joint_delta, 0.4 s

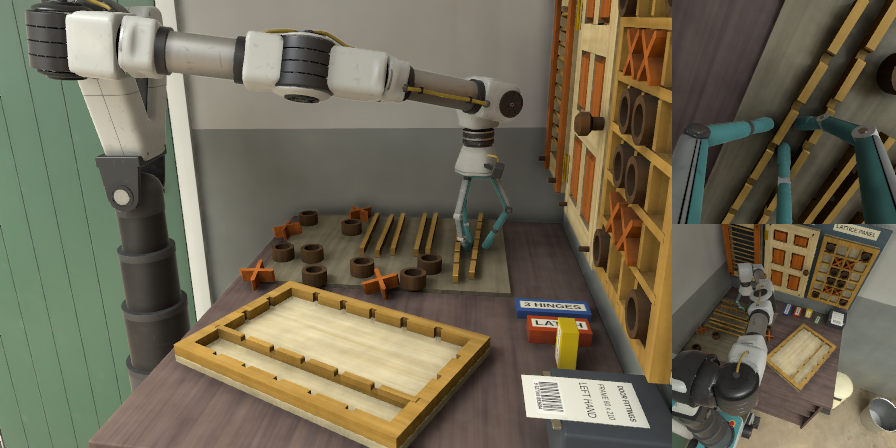R joints 83 -2 -108 26 -78 76 35, 698 32 23, 0 0 -100, -99 13 0, 28, tips 0 -21 199, 17 10 199, -18 10 200. Torso joints 441. Base. Camera 600 -1120 458, -15 93 -32, 99 14 -4

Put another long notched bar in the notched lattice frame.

R500500500500500499500491t500505500i496498500m504497500 B500500500
